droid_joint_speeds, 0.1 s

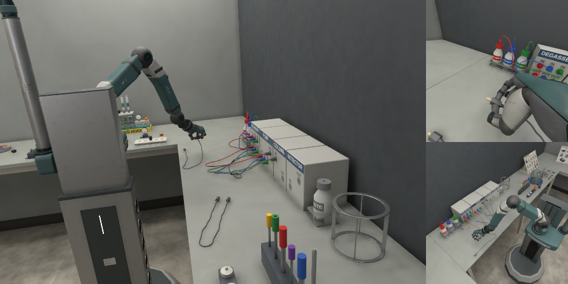R joints 53 46 113 -25 44, 444 -452 90, 50 3 -87, 6 -100 0, 2, tips 18 34 106, 20 58 107, 7 45 61. Torso joints 690. Base. Camera -1217 -329 588, 95 -12 -30, -15 -99 -8

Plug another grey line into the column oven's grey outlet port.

[0.01, -0.01, 0.01, -0.01, 0.00, 1.00, 0.011, 0.003, -0.013, 0.000, 0.000, 0.000, 0.000, 0.000, 0.011, 0.000, -0.277, 0.000, 0.01]
